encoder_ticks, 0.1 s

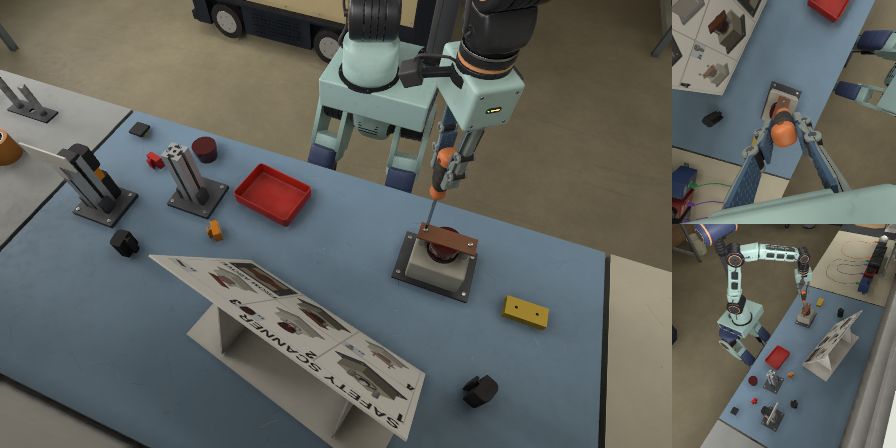R joints -20 9 16 97 -3 74 -89, 395 243 1104, 1 0 -100, -82 -58 0, 31. Torso joints 323. Base. Camera 828 237 1573, -49 -20 -84, -37 93 0
1823,2155,2230,3149,2014,2888,1037,31,323,0,0,2048

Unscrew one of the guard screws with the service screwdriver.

1799,2157,2206,3145,2016,2892,1338,0,323,0,0,2048
